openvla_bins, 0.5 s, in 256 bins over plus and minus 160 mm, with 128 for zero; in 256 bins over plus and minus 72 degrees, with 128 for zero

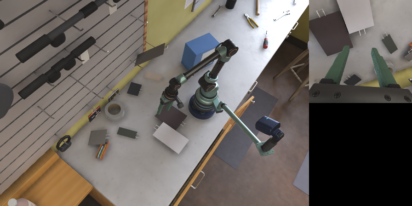R 49 40 1440, -21 57 79, -83 32 -45, 50. Camera 1448, 6 -51 -86

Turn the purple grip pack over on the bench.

104 175 181 140 122 96 150
